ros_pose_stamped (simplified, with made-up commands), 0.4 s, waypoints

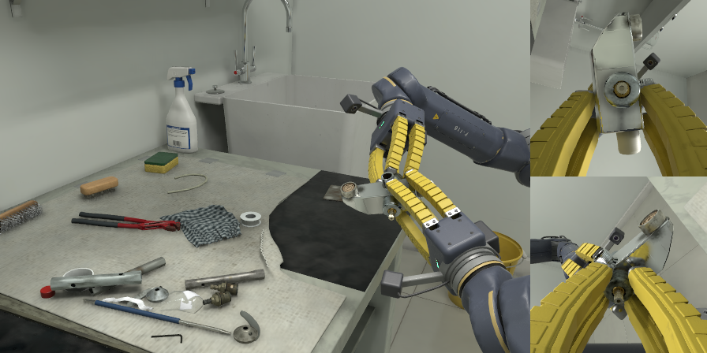R 416 -23 222, -17 92 -36, 47 -25 -85, 12. L 394 -2 212, 64 -74 21, 20 42 89, 38. Camera 311 674 493, 39 -85 -36, -91 -42 1
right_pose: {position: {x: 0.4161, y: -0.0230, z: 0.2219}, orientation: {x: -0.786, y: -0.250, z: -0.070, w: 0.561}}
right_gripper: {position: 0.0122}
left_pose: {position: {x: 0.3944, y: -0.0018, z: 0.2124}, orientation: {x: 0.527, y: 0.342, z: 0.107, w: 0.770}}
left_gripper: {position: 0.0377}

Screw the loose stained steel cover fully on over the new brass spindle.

right_pose: {position: {x: 0.4156, y: -0.0230, z: 0.2217}, orientation: {x: -0.802, y: -0.186, z: -0.030, w: 0.567}}
right_gripper: {position: 0.0026}
left_pose: {position: {x: 0.3949, y: -0.0023, z: 0.2142}, orientation: {x: 0.527, y: 0.334, z: 0.108, w: 0.774}}
left_gripper: {position: 0.0271}
